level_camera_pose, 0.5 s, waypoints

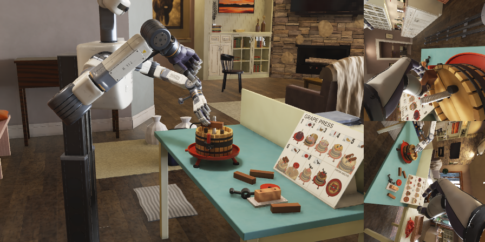R 51 188 1218, 67 74 -2, 6 -3 100, 16, tips 15 25 124, 16 69 125, 7 44 74, -10 40 66, -22 39 59. L 132 489 1863, 58 79 -19, 30 1 95, 22, tips 15 -28 124, 23 -65 125, 6 -66 125, -10 -43 56, -22 -42 51. Base. Camera 714, 0 25 97, 100 0 0
R513547555567574498506497600016t500500500i500500500m500500500r500500500l500500500 L533622716558579481530501595022t500500500i500500500m500500500r500500500l500500500 B500500500

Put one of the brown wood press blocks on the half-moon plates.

R513547554 L533627718558579480532501595008t502477493i499511496m500512495l501501501
